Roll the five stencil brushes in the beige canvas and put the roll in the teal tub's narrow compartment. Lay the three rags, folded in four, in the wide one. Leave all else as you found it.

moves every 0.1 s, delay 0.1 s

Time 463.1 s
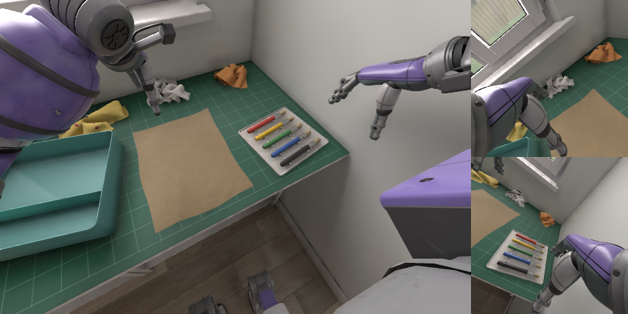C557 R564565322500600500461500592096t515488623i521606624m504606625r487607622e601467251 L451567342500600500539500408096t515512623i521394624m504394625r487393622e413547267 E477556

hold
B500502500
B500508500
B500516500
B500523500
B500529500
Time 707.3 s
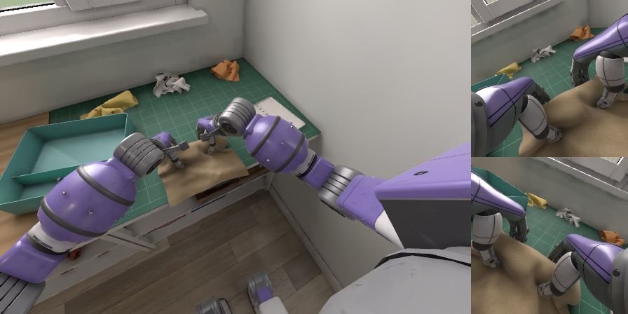C557 R474621341481598492448497585046t515513625i521574626m504575626r488576622e558592285 L452621330518598511540503408050t515490625i521424626m504425626r487426622e409581240 E477556

Rt500501500i500493500m500494500r500494499 Lt500495500i500506500m500506500r500506500
Ri500498499m500493499r500494499 Lt500494499i500507499m500506499r500506500
Rm500493499r500495500 Li500508499m500507499r500506500
Rt500502499m500493499r500495500 Lt500499499m500507499r500506500
Rt500505500i500498500m500498499r500495500 Li500502500m500507499r500506500
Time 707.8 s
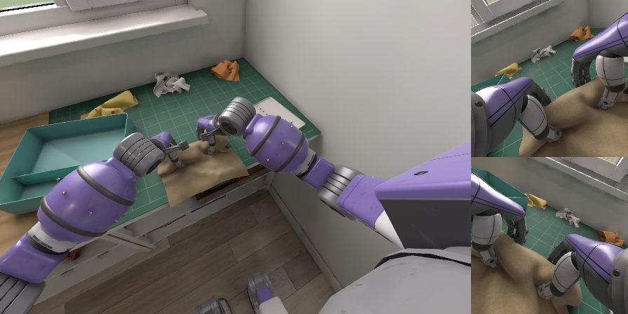C557 R474620342481598492448497585046t515510625i521571625m504570626r488569622e558592285 L452621330518598511540503408045t515489624i521429626m504430626r487435622e409581240 E477556

Rt500511499i500495499m500497498 Lt500491500i500503499m500503499r500501500
Rt500516499i500493499m500496498 Lt500485499i500506498m500503498
Rt501517499i500493499 Lt500481499i500508498m500505498
Ri500493499r500496499
Rt501517498m501495499r500495499
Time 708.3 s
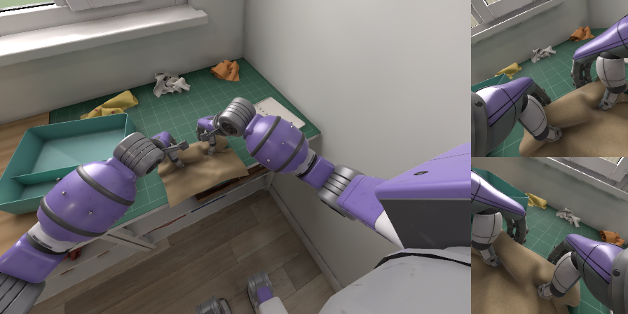C557 R474621341481598492448497585044t515510625i521569625m503569625r487568622e558592286 L452620330518598511540503408042t515488624i521431625m504431626r487438622e409581240 E477556

Ri500493498 Lt500484498i500509498r500501499
Lt500486499i500508499
Rt500518498 Lt500490499i500506499m501505498
Lr500501500
Lm501505499
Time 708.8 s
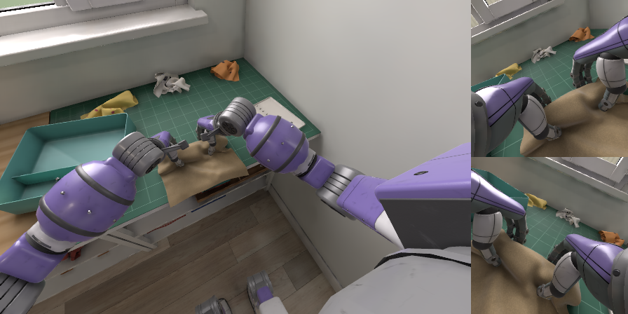C557 R474620342481598492448497585042t516510624i521567624m504568625r487567622e558592286 L452620330518598511540503408040t515487625i521432625m504431626r487438621e409581241 E477556

Rt500511499i499498500m500497499r501497499 Lm500505499
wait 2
Ri500498500m500498500
hold
R499504501498500499500 L499503501498500499500
R499503502496500498500 L499502502495500498500
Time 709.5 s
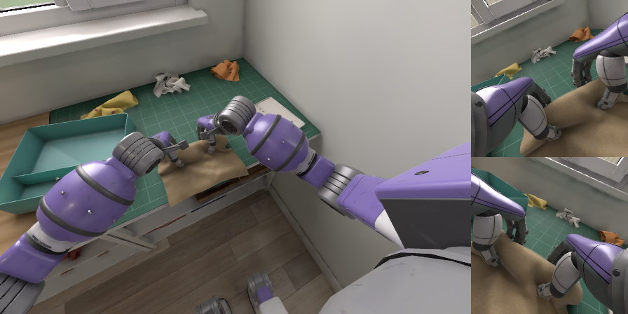C557 R474620342481598491448497585041t516511624i521566625m504567625r488566622e558592286 L452620330518598511540503408040t515487624i521432625m504432626r487439621e409581241 E477556

R498501504493500496500 L498500503492500497500
R497498505491500494500 L497497504490500495500
R497496505489500494500i500497499m500497499 L497496505489500494500
R497494505489501494500t499511499m500497499 L497494505488500494500t500490499r500501500
R497493506489501494500t500509499i500496499m500496499 L497493506488500494500i500504499m500504499e501487518
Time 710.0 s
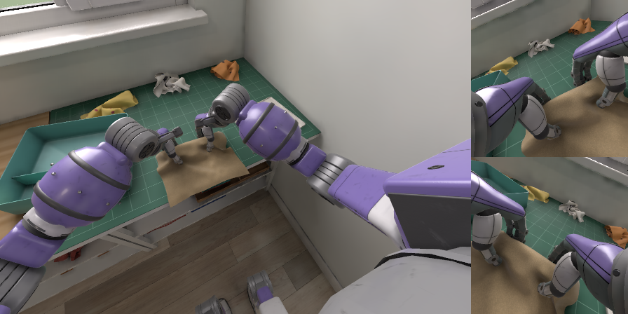C557 R473619342488597478448512584035t516516624i521565625m504567625r488565622e552588292 L452619331525597498539488409035t516484624i521434625m504433625r487439621e410578245 E477556

R496492506489500494500t500508500i500495500m500496500r500499500 L496491507489499494500t500492499i500504499m500504499r500502500
R496491507488500494500t500507500i500495500 L496491507489500494500t500492499i500505499m500504499r500502500
R496491507488500494500t500507499i500495499m500496499r500499500 L496492506489500494500t500494499i500505500m500504500r500503500
R496491507489500493500t500508498i500493499m500495499r500499500 L496491507488500494500t500494499i499505500
R496491506489500493500t500508498i500493499m500494499r500498500 L496491507488500494500t500494499i499505500m500504500r500503500
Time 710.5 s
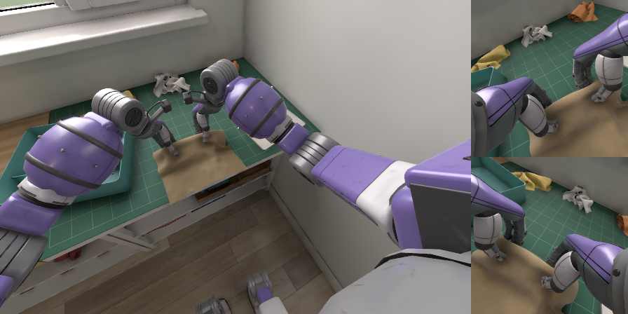C557 R472614345498591458451535580017t516528623i521559624m504561624r488563621e542581300 L451614333535591478537465414018t516473623i521440624m504439624r487441622e412572254 E477556

R496489506490500494500t500508499i500494499 L497489507490500494500t500493499i500505499m500504499r500503500
R496488506491500495500t500507499i500495499m500496500r500498499 L496489506491500495500t501492499i500506499m500505499r500504500
R496487506491500496500t501507499i500495499m500495500e485475514 L496487506491500496500t501492498i500506498m500505499r500504500
R496487507492500496500i499495499m500495500e487472515 L496486507492500496500t501492498i500507498m500505499r500504500
R497489506494500496500t501507498i499494498m500495499e489476513 L497489506493500496500t500492498i500506498m500504499r500504500
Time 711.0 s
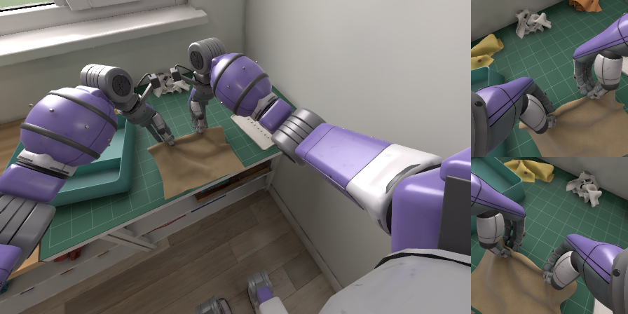C557 R470608347506581442455554571000t516538622i521551623m504553624r488561621e532570308 L449608336543581461532446423002t516464622i521448623m504446624r487447622e416565263 E477556

R498492503495500497500t501508498i499493498m500496499e491483508 L498493504495500497500m500503500
R499495502i500492498e495490505 L499495502t500492498i499507498m500503500r500503500
Rm500497500 Li499508498
R500501500500500500500t501510497i500491498m500497500 Lt500491498i499509498m501503500r500502500
Ri499491497m500497499 Lt500490497i499510497m501504499
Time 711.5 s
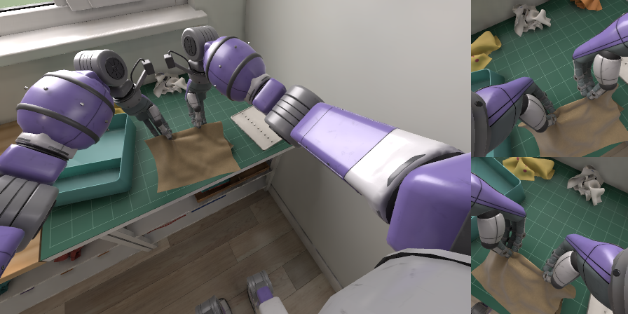C557 R469605349510576436458561567000t516538622i521550624m504548623r488560620e528562312 L448605338547576455530439427000t516462622i521448624m504450623r487451622e419561267 E477556

Rt501512496i499491497m500497499 Lt501489496r500501500
Ri499490496m500496499 L500501500499500500500t501488496i499510497m500505499
Rt501513496
R500501501i498490496m501496499 L500500500t501487496i500511496
Lt501485495i500511496m500505498
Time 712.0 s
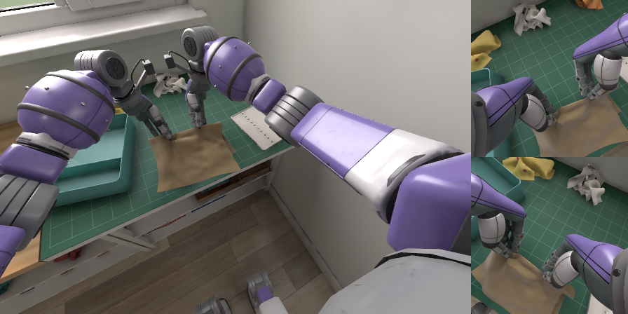C557 R469605349510576436458561567000t516538623i523548625m504546624r488560620e528562312 L448605338547576455530438427000t516464623i520450625m504452625r487453622e419561268 E477556

Rt501515495i497489495m501496498
Li498511495
Lt500484495i497511495m501505498
Ri500488495
hold
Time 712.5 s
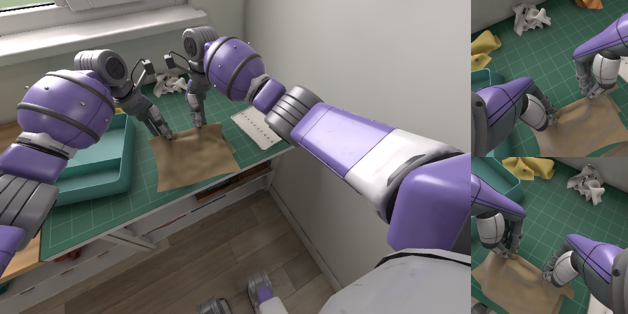C557 R469605349510576436458561567000t515538623i520549625m504546625r488560620e528562312 L448605338546576455530438427000t516463623i522450626m504453625r487453622e419561268 E477556

Li500513495
hold
hold
Lt500483494
hold
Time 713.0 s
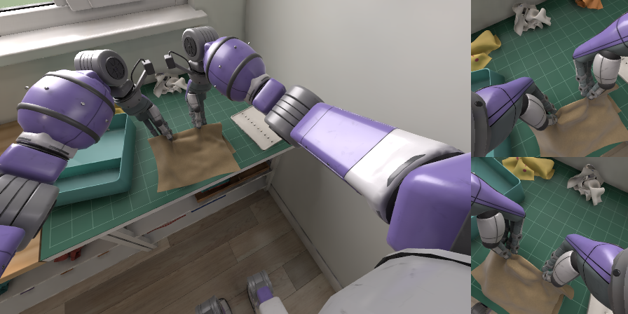C557 R469605349510576436458561567000t516538624i522549625m504546625r488560620e528562312 L448605338546576455530438427000t517464624i523451625m505454625r487453622e419561268 E477556

R501501499t501521491i497485493m500493497r500499500 L500500499501500500500t501477491i496516493m500507496
R502503498503500501500t503529486i496480490m501491495r500498500 L501502498503500501500t502469485i495520490m501510494
R503505496506500503500t503530485i496479489 L502505496506500503500t503468484i496521489
R504507493510500506500r500498500 L504508493510500506500i497522489
R505509491512500507500r500498500 L505509491512500507500m502508495
R506510490513500507500t503530485 L506510490513500507500
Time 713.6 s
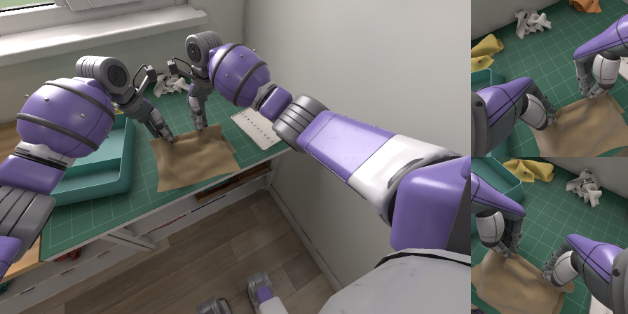C557 R470607348507582443455554571000t516539623i522548625m503544624r488559621e534568310 L449607336543582462533446422000t516463624i522450626m503455624r487453622e416564263 E477556

R505509491512500506500r500498499 L505509492512500506500t503468485
R504508493509500505500r500497499 L504508493510500505500
R502505496506500504500 L503505495506500503500
R501502498r500499500
Rr500499500
